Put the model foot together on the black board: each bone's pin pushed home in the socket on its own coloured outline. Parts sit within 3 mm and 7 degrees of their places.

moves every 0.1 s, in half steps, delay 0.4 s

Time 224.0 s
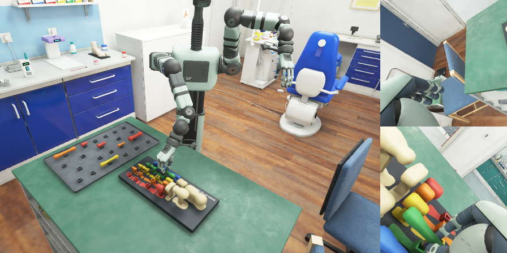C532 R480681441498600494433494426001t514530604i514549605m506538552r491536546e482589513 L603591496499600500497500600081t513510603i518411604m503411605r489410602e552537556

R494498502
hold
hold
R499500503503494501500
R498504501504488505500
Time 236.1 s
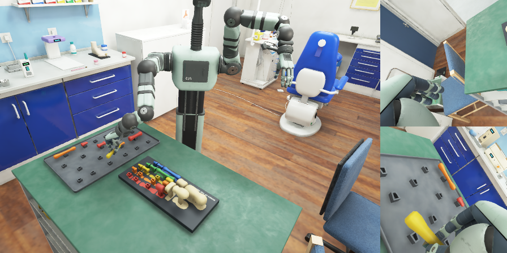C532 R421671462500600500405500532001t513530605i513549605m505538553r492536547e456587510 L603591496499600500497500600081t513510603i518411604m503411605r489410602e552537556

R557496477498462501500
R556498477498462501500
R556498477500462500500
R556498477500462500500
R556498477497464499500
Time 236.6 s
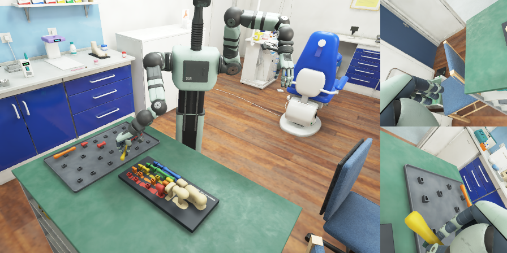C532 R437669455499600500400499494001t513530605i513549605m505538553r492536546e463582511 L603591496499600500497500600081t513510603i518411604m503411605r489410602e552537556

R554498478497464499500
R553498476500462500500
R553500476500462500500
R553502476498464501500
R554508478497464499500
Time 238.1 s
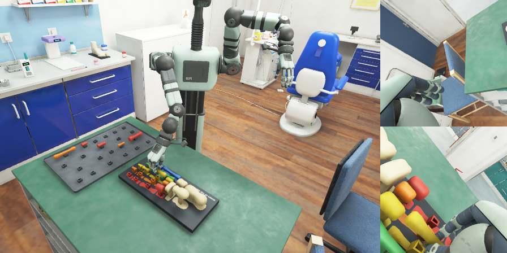C532 R471680439500600499438499422001t513530605i513549605m505538553r492536546e473586512 L603591496499600500497500600081t513510603i518411604m503411605r489410602e552537556

hold
R496498502
hold
hold
hold
R499500503500498500500
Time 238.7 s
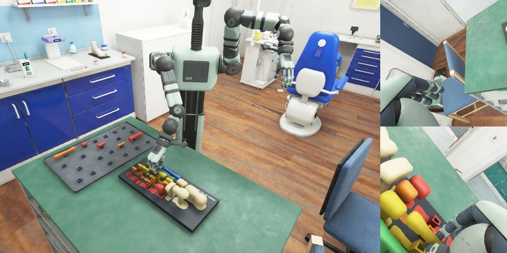C532 R470679439500600498438498421001t513530605i513549605m505538553r492536546e474586512 L603591496499600500497500600081t513510603i518411604m503411605r489410602e552537556

R499504503498498501500
R497508503
R500508504
R499506503
R499504503
R499504503
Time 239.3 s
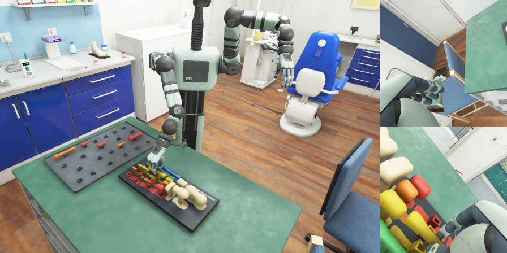C532 R470681439500600497439498421001t513530605i513549605m505538553r492536546e474587512 L603591496499600500497500600081t513510603i518411604m503411605r489410602e552537556

R499504503
R499506503
R499504503
hold
hold
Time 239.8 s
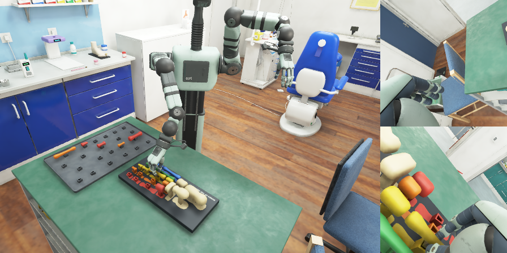C532 R470682439500600497439498421001t513530605i513549605m505538553r492536546e474588511 L603591496499600500497500600081t513510603i518411604m503411605r489410602e552537556

R499502503
R499506503t502511496i501491497r500501500
R499508503
R499506503t501508497i501493498
Rt500502499i500497499r500499500
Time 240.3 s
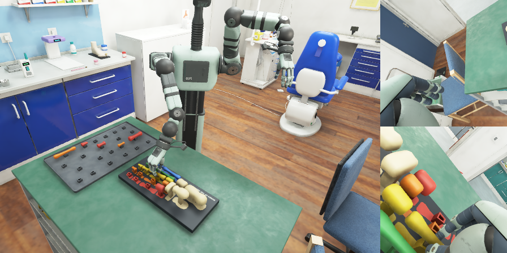C532 R470683439500600497439497421001t513530605i513549605m505538553r492536546e474589511 L603591496499600500497500600081t513510603i518411604m503411605r489410602e552537556

R497502503t500499500i500500499r500499500
Ri500501500
Rt500499500
Rt500499500i500501500
Rt500497500i500503500
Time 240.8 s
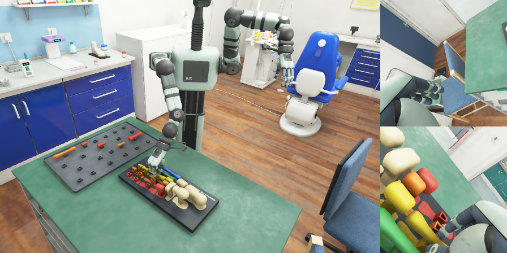C532 R470685439500600497439497421003t513529605i513550605m505538553r492536546e474590511 L603591496499600500497500600081t513510603i518411604m503411605r489410602e552537556

Rt500496500i500504500
Rt500496500m500500502r500499502
Ri500501500m500500503r500499504
Rm500500504r500499506
hold
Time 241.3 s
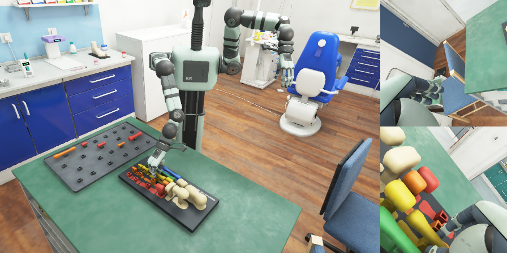C532 R470685439500600497439498421007t513526605i513553605m505538553r492536546e474590511 L603591496499600500497500600081t513510603i518411604m503411605r489410602e552537556

hold
R499478503m500500502
R496458506t500498500i500502500r500500501
R484454519500510500500m500500502r500500502
R471464535500522500500t500498500m500500502
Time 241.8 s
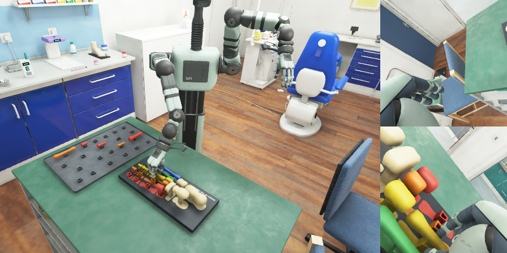C532 R470685439500600497439498421010t513524604i513555605m505538557r492534553e474590511 L603591496499600500497500600081t513510603i518411604m503411605r489410602e552537556

R461478546500530500500
R456490550500534500500m500500502r500500501
R456498550502536499500
R455500549502538499500
R456500550502538499500m500500501
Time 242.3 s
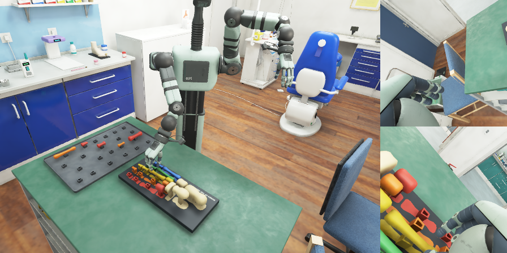C532 R465676445499600497429497430013t513522605i513557605m505537560r492534554e472581513 L603591497499600500497500600081t513510603i518411604m503411605r489410602e552537556

R457498552500536500500
R457498552500536500500
R456498550502536499500m500499501
R456500550502536499500
R456500550500538500500
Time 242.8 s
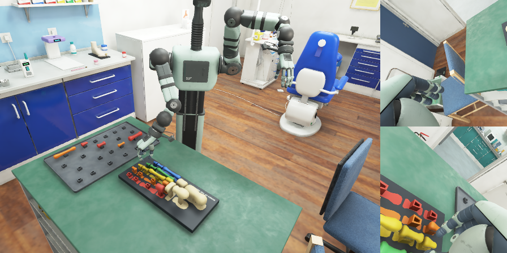C532 R454676458499600498409498458013t513522604i513557605m505537561r492534555e467577513 L603591496499600500497500600081t513510603i518411604m503411605r489410602e552537556

R456500550500538500500
R456498550502536499500
R457498552502536499500
R457500552502536499500
R456500550500536500500
